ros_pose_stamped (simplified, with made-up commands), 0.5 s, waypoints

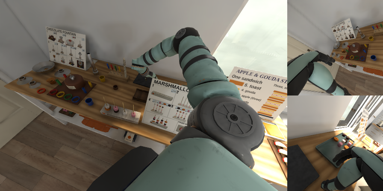R 490 -465 105, 21 -17 -96, -65 -76 -1, 52, tips 13 7 105, 18 71 105, 3 71 105. L 415 145 519, 0 0 -100, -100 0 0, 81, tips 13 10 103, 18 -89 104, 3 -90 105. Base. Head -39 47. Camera 109 -51 606, 46 -43 -78, -62 -78 7
right_pose: {position: {x: 0.4901, y: -0.4647, z: 0.1053}, orientation: {x: 0.930, y: -0.342, z: 0.126, w: 0.043}}
right_gripper: {position: 0.0515}
right_thumb: {thumb_x: 0.0125, thumb_y: 0.0072, thumb_z: 0.1047}
right_index: {index_x: 0.0181, index_y: 0.0714, index_z: 0.1051}
right_middle: {middle_x: 0.0032, middle_y: 0.0712, middle_z: 0.1050}
left_pose: {position: {x: 0.4146, y: 0.1453, z: 0.5189}, orientation: {x: -0.708, y: 0.707, z: 0.000, w: 0.001}}
left_gripper: {position: 0.0806}
left_thumb: {thumb_x: 0.0127, thumb_y: 0.0103, thumb_z: 0.1033}
left_index: {index_x: 0.0178, index_y: -0.0891, index_z: 0.1043}
left_middle: {middle_x: 0.0035, middle_y: -0.0895, middle_z: 0.1052}
base: {forward: 0.0000, left: 0.0000, turn_left: 0.000}
head: {pan: -0.676, tilt: 0.812}

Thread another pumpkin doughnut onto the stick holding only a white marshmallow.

right_pose: {position: {x: 0.4338, y: -0.6199, z: 0.0693}, orientation: {x: 0.878, y: -0.461, z: 0.114, w: 0.058}}
right_gripper: {position: 0.0522}
right_thumb: {thumb_x: 0.0126, thumb_y: 0.0065, thumb_z: 0.1046}
right_index: {index_x: 0.0181, index_y: 0.0716, index_z: 0.1051}
right_middle: {middle_x: 0.0032, middle_y: 0.0717, middle_z: 0.1050}
left_pose: {position: {x: 0.4142, y: 0.1447, z: 0.5190}, orientation: {x: -0.708, y: 0.707, z: 0.000, w: 0.001}}
base: {forward: -0.0001, left: -0.0002, turn_left: 0.000}
